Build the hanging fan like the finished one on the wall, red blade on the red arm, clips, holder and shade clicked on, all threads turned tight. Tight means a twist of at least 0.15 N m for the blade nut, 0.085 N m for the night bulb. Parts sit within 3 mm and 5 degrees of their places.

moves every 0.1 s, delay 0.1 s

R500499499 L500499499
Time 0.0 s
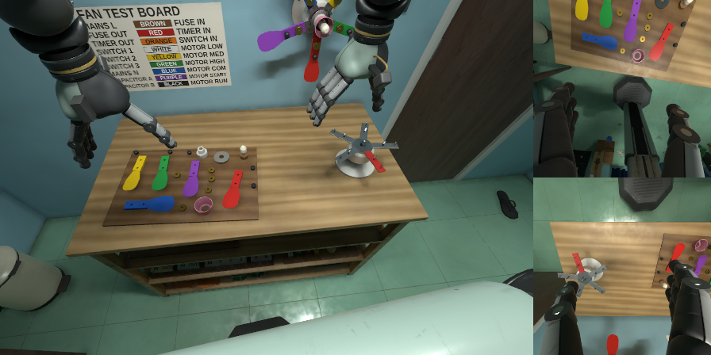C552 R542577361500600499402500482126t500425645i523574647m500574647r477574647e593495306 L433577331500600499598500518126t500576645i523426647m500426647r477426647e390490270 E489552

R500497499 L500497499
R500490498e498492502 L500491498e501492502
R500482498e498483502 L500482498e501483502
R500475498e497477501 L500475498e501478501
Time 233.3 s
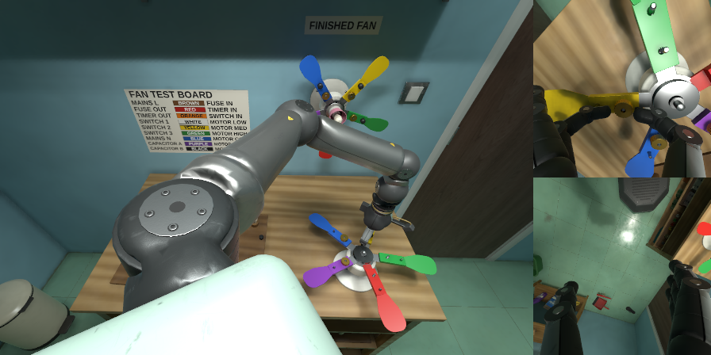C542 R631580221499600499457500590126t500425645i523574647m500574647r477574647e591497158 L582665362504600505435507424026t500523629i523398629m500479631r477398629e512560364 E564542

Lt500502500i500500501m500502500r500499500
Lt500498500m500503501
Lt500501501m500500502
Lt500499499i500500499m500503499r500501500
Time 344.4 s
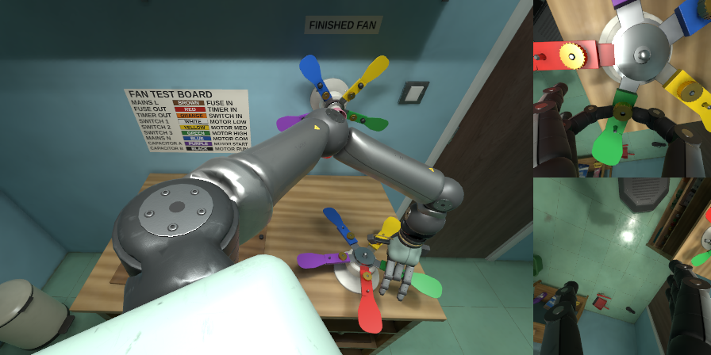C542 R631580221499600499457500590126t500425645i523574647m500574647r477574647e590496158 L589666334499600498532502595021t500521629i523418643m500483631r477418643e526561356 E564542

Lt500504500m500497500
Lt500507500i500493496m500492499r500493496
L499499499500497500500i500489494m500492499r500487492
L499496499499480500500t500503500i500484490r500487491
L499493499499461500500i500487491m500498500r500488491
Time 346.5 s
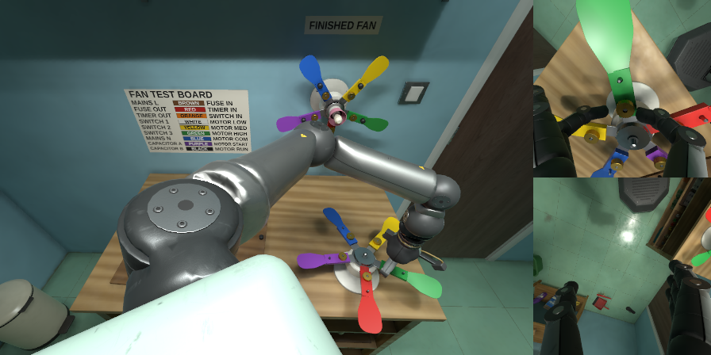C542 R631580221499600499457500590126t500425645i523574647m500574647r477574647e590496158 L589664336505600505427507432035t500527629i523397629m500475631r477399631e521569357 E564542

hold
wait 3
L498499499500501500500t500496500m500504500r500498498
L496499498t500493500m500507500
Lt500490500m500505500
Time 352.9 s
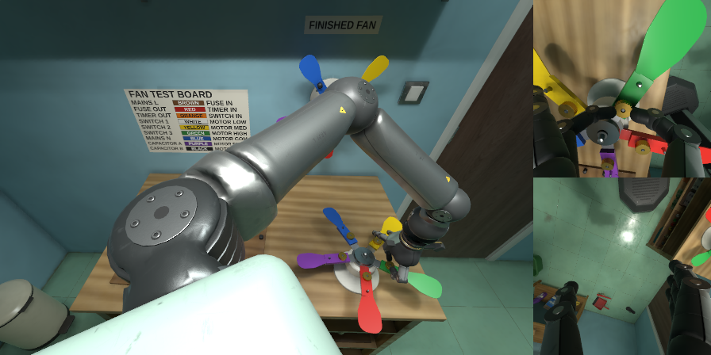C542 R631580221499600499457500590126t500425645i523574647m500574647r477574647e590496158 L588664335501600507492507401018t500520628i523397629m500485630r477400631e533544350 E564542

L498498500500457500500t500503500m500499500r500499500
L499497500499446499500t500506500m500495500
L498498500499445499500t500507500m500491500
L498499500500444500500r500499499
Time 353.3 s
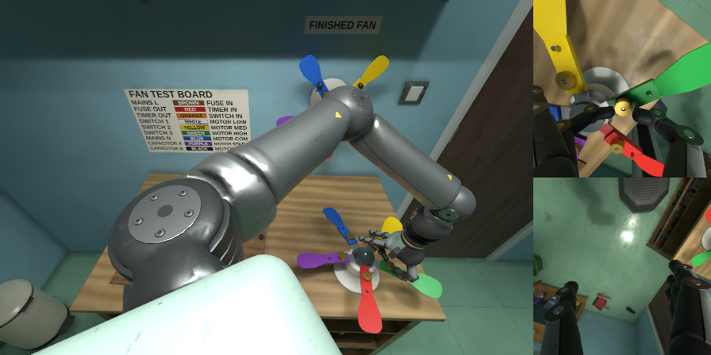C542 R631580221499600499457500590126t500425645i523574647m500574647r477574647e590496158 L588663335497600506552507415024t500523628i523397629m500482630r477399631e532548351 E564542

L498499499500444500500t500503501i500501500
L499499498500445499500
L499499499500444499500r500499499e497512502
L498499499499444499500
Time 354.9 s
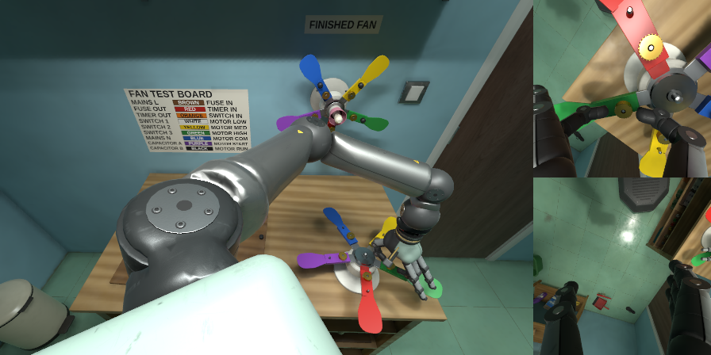C542 R631579221499600499457500590126t500425645i523574647m500574647r477574647e590496158 L588663334505600495431507572035t500527629i523399631m500475630r477398629e519567359 E564542

L499499500499445500500e501501499
L499499501500445499500e503497499
L499499500500445499500e506495498
L499499500499445500500e508497496
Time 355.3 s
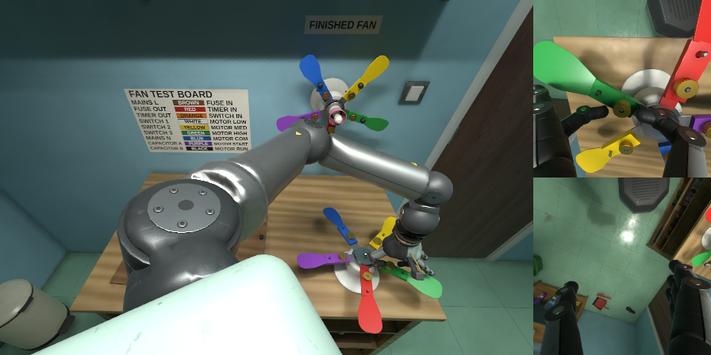C542 R631580221499600499457500590126t500425645i523574647m500574647r477574647e590496158 L588663335507600500400507498035t500527629i523399631m500475630r477398629e518568359 E564542

L499501500499448500500e509497495
L499502501500468499500
hold
L498500499500498500500
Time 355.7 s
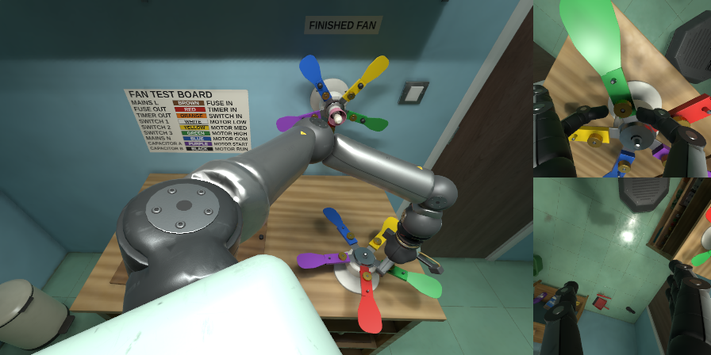C542 R631580221499600499457500590126t500425645i523574647m500574647r477574647e590496158 L588664335506600504419507442035t500527629i523399631m500475630r477398629e520567358 E564542

L499500499
hold
hold
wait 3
L499499500500501500500t500496500i500498498m500503501
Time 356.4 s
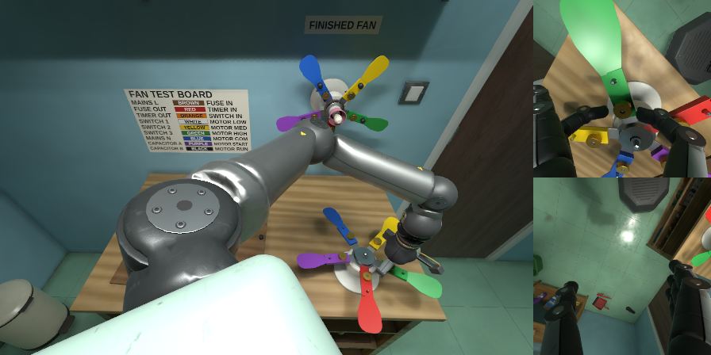C542 R631580221499600499457500590126t500425645i523574647m500574647r477574647e590496158 L589664335506600504419507441035t500527629i523399631m500475630r477398629e521567358 E564542

L499498500500502500500t500493500m500507501
L499498500t500490500m500510500
Lt500497498i500499499m500505497r500501501
Lt500502500i500498498m500501500r500499500
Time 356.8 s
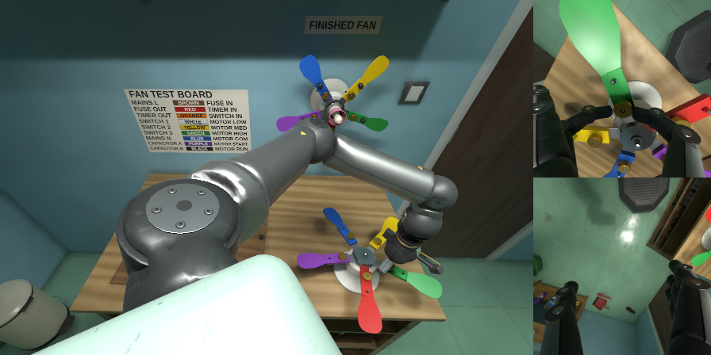C542 R631580221499600499457500590126t500425645i523574647m500574647r477574647e590496158 L589664335506600504418507443022t500521629i523399631m500482631r477398629e521567358 E564542

Lm500502500
Lt500499499i500498498m500507498r500501501
Lt500491495i500501501m500516492r500504504
Lt500496500i500497497m500499501r500500499
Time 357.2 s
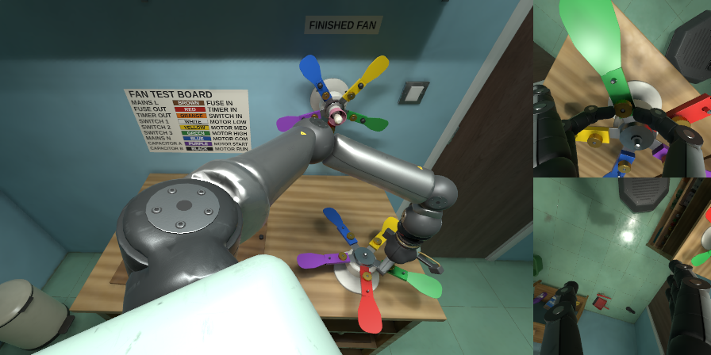C542 R631580221499600499457500590126t500425645i523574647m500574647r477574647e590496158 L589664335506600504418507443020t500523629i523400632m500485630r477398630e521567358 E564542

Lt500500501m500500501
Lt500495498i500498498m500509496r500500499
Lt500494497i500501501m500512494r500504503
Lt500495498i500502502m500510495r500503503
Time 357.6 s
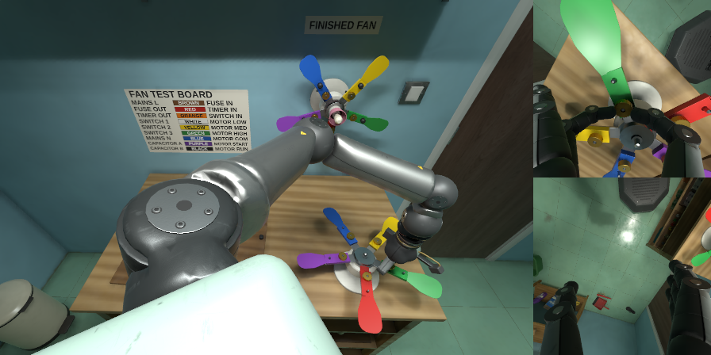C542 R631580221499600499457500590126t500425645i523574647m500574647r477574647e590496158 L589664336506600504418507443017t500520628i523401632m500485630r477399630e521567358 E564542

Lt500494498i500502502m500511495
L498500500500501500500m500512494r500504503
Lt500493497i500502502m500513493r500506504
Li500502501m500514493r500506505
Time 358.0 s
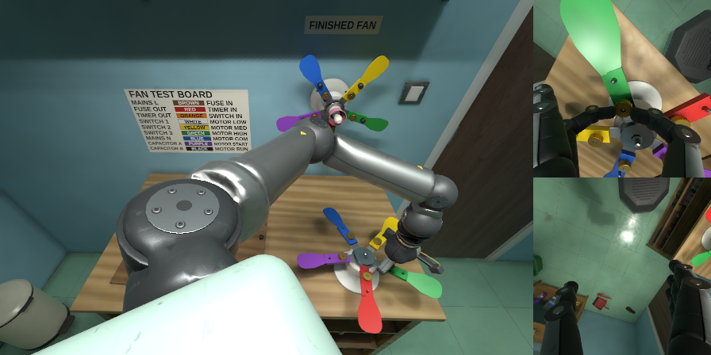C542 R631580221499600499457500590126t500425645i523574647m500574647r477574647e590496158 L589664336506600504418507443017t500520628i523404635m500485630r477403634e521567358 E564542

Lt500492496i500502501m500515492r500505503
Li500502502r500505503
Li500493494m500516491r500494495
Li500490492r500489492
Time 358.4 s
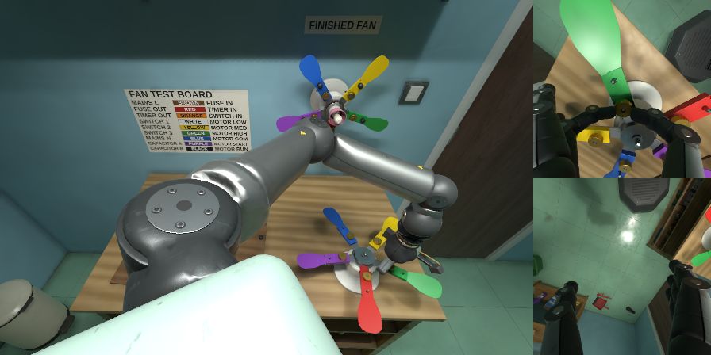C542 R631580221499600499457500590126t500425645i523574647m500574647r477574647e590496158 L589664336506600504418507443017t500520628i523406636m500485630r477410638e520567358 E564542

Li500491493r500490493
Li500495495r500493494
Lr500496496
hold
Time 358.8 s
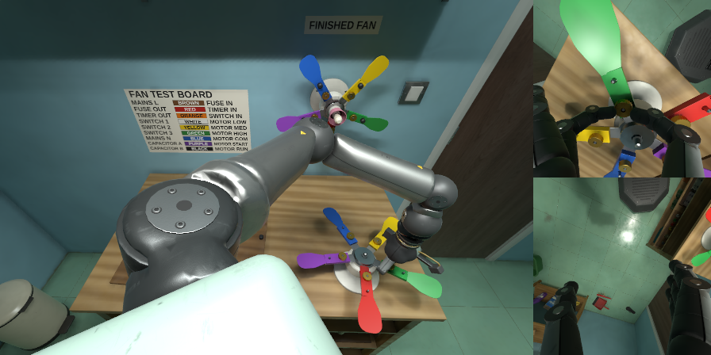C542 R631580221499600499457500590126t500425645i523574647m500574647r477574647e590496158 L589664336506600504418507443017t500520628i523398629m500485630r477399630e520567358 E564542

hold
hold
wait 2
L498501499500524500500
L499501499500547500500
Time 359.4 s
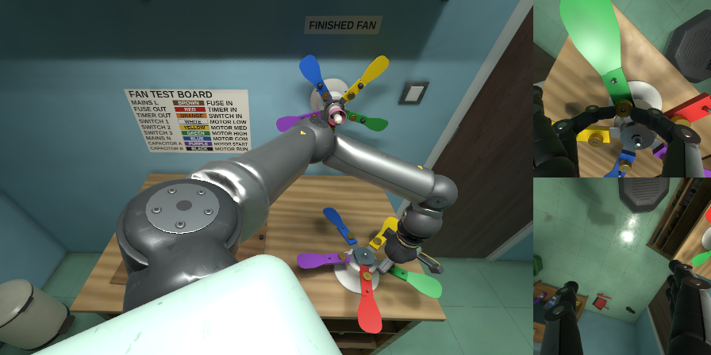C542 R631580221499600499457500590126t500425645i523574647m500574647r477574647e590496158 L589664336506600504415507447017t500520628i523397628m500485630r477397628e520567358 E564542

L499500498501555500500e502489501
L498500498501556500500
L498501498500556501500
L498501498500557501500
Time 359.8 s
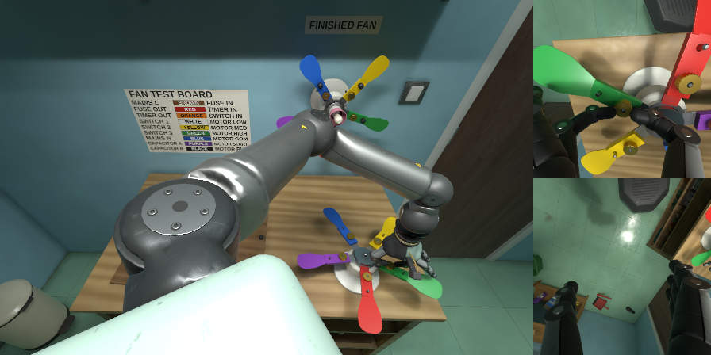C542 R631580221499600499457500590126t500425645i523574647m500574647r477574647e590496158 L589664335507600498403507525017t500519628i523397628m500485630r477397628e520563359 E564542

L497500498501556500500e510489496
L497500498501556500500
L497500498501557501500
L496500498500557501500
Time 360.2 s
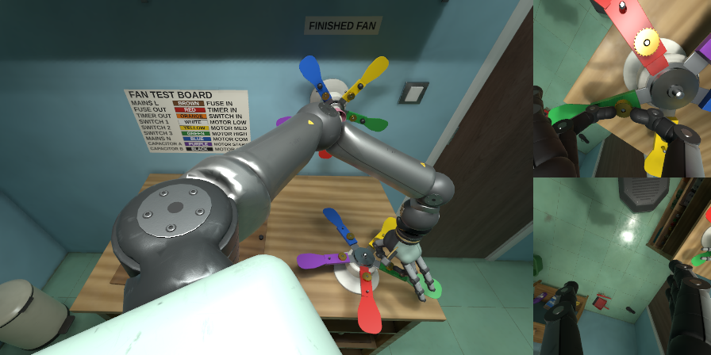C542 R631580221499600499457500590126t500425645i523574647m500574647r477574647e590496158 L589664334503600494454507588017t500520628i523397628m500485630r477397628e522559358 E564542

L496501499500556501500e514486490
L496500499501556500500
L496500499501556500500
L496500500500556501500
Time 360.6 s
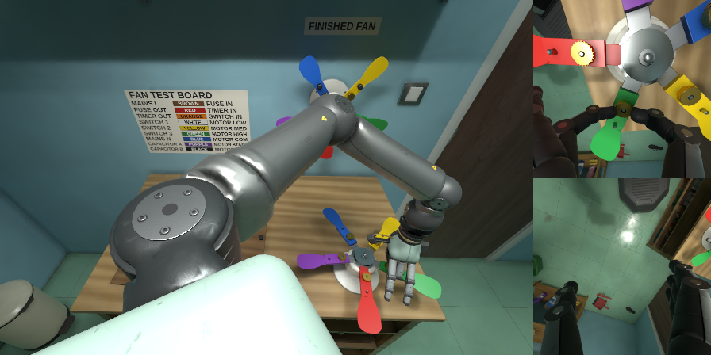C542 R631581221499600499457500590126t500425645i523574647m500574647r477574647e590496158 L588665334498600494534507594017t500520628i523397628m500486630r477397628e527553355 E564542

L496500500501557501500
L497500500501555501500e512496490
L497500500500556501500e508502494
L497500501500556501500
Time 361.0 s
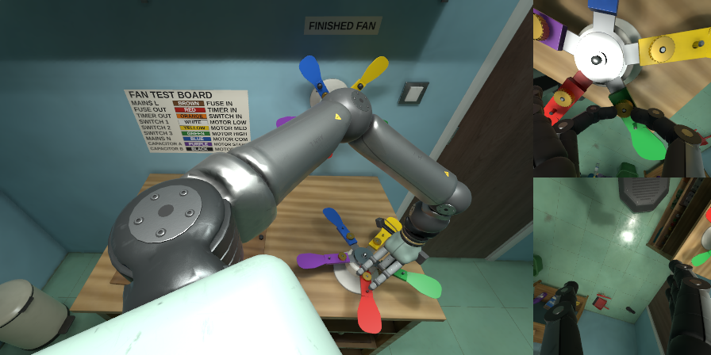C542 R631580221499600499457500590126t500425645i523574647m500574647r477574647e590496158 L588664334493600498593507537017t500520628i523397628m500486630r477397628e532549351 E564542

L497500501501556500500e506497494
L497500500501556500500e504499496
L498500500501557501500e503501498
L498501500501557501500e501505499
